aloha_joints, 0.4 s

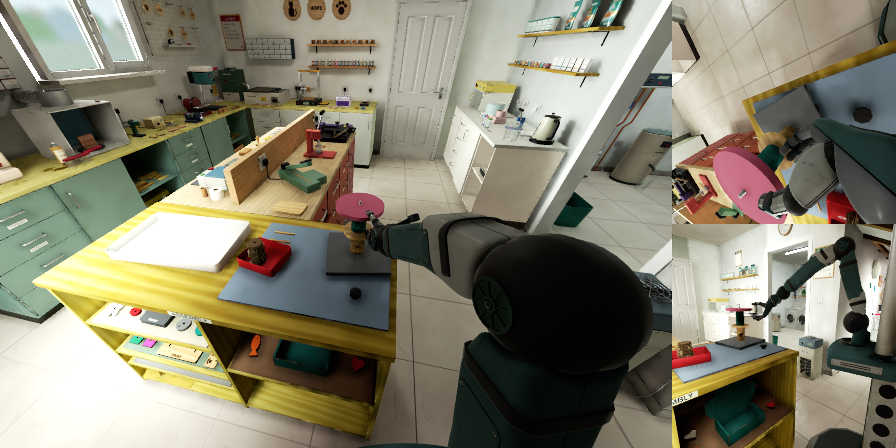R joints -7 8 120 -3 169, 654 61 1085, 97 22 2, 6 -14 -99, 60, tips 15 10 124, 21 84 125, 4 84 125. Torso joints 569. Base. Head 0 36. Camera 27 172 1537, 81 0 -59, -1 -100 0
[-0.117, 0.142, 2.101, -0.057, 2.958, 0.62, 0.015, 0.010, 0.124, 0.021, 0.084, 0.125, 0.004, 0.084, 0.125, 0.569, 0.000, 0.000, 0.000, -0.005, 0.626]

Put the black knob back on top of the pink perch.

[-0.097, 0.103, 2.201, -0.074, 2.532, 0.63, 0.015, 0.009, 0.124, 0.021, 0.084, 0.125, 0.004, 0.085, 0.125, 0.569, 0.000, 0.000, 0.000, -0.005, 0.627]
